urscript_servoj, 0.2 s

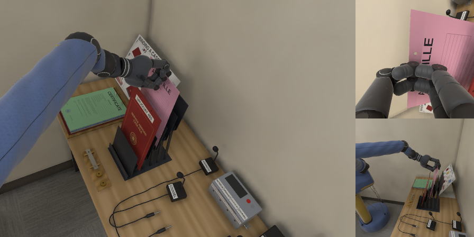R joints 38 128 -41 111 -49 -27 -33, 482 -1015 430, 46 -77 -44, -23 37 -90, 0, tips 0 4 162, 15 -25 120, -15 -25 119. Torso joints 575. Base. Camera -248 -946 1014, 67 -13 -73, -1 -98 18
servoj([0.6688, 2.2343, -0.7185, 1.9375, -0.8525, -0.4767, -0.5809])
rq_move(255)
set_thumb([0.000, 0.004, 0.162])
set_index([0.015, -0.025, 0.120])
set_middle([-0.015, -0.025, 0.119])
set_torso([0.575])
set_base([0.000, 0.000, 0.0000])

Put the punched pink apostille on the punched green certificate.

servoj([0.6021, 2.2023, -0.6313, 1.9346, -0.9071, -0.5018, -0.5289])
set_thumb([0.000, 0.018, 0.151])
set_index([0.015, -0.026, 0.121])
set_middle([-0.015, -0.027, 0.121])
set_base([0.000, 0.000, -0.0004])
